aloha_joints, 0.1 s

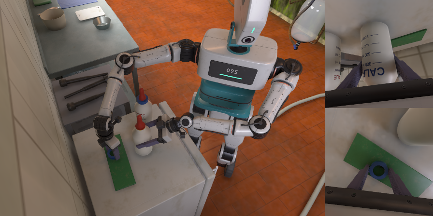R joints 95 54 -117 64 -77 71 -148, 534 -463 874, 0 0 -100, 42 91 0, 62. L joints 72 -11 -95 75 -141 30 -140, 449 -343 956, 31 -81 -50, 93 36 0, 91. Torso joints 392. Base. Camera 1002 -19 1942, -60 -22 -77, -33 94 -1
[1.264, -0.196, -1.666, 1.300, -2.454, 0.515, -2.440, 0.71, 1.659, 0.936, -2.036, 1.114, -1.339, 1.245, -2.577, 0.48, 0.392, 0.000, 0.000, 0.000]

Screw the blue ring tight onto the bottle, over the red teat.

[1.265, -0.196, -1.666, 1.301, -2.453, 0.515, -2.440, 0.64, 1.659, 0.936, -2.037, 1.114, -1.339, 1.245, -2.576, 0.35, 0.392, 0.000, 0.000, 0.000]
